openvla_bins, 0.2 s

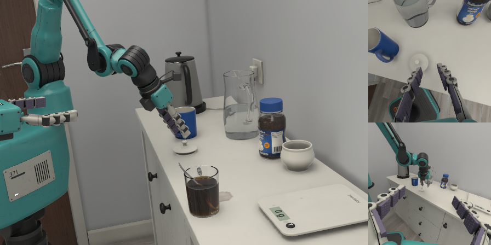R -277 -32 1031, 69 -14 71, 72 26 -65, 116. L -15 20 1365, 46 72 52, 58 20 -79, 41. Camera 1307, -9 -95 -29

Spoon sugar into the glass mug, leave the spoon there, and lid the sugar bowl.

128 128 128 128 128 128 255 127 133 153 135 119 111 91
